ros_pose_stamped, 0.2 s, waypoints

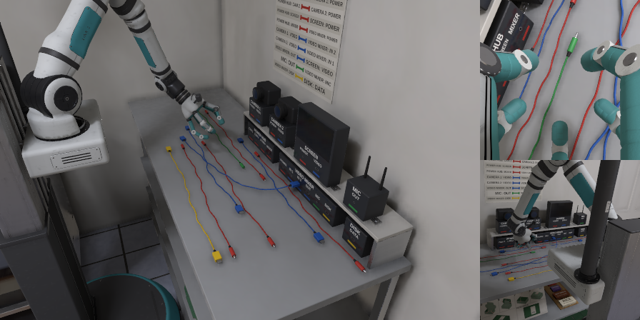R 558 133 144, 55 -49 -68, -54 41 -73, 72, tips 0 -44 147, 42 -14 147, 26 36 146, -26 36 147, -42 -14 147. Base. Camera 175 -1009 755, 33 78 -53, 92 -40 0
pose: {position: {x: 0.5583, y: 0.1329, z: 0.1442}, orientation: {x: -0.398, y: 0.825, z: -0.372, w: 0.152}}
gripper: {position: 0.0721}
thumb: {thumb_x: 0.0000, thumb_y: -0.0440, thumb_z: 0.1467}
index: {index_x: 0.0416, index_y: -0.0136, index_z: 0.1468}
middle: {middle_x: 0.0259, middle_y: 0.0356, middle_z: 0.1463}
ring: {ring_x: -0.0260, ring_y: 0.0355, ring_z: 0.1467}
little: {little_x: -0.0417, little_y: -0.0136, little_z: 0.1468}
base: {forward: 0.0000, left: 0.0000, turn_left: 0.000}

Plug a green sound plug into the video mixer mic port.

pose: {position: {x: 0.5624, y: 0.1186, z: 0.1430}, orientation: {x: -0.349, y: 0.862, z: -0.349, w: 0.118}}
gripper: {position: 0.0722}
thumb: {thumb_x: 0.0000, thumb_y: -0.0441, thumb_z: 0.1466}
index: {index_x: 0.0423, index_y: -0.0136, index_z: 0.1468}
middle: {middle_x: 0.0260, middle_y: 0.0357, middle_z: 0.1463}
ring: {ring_x: -0.0261, ring_y: 0.0356, ring_z: 0.1466}
little: {little_x: -0.0417, little_y: -0.0137, little_z: 0.1467}
base: {forward: 0.0000, left: -0.0001, turn_left: 0.000}
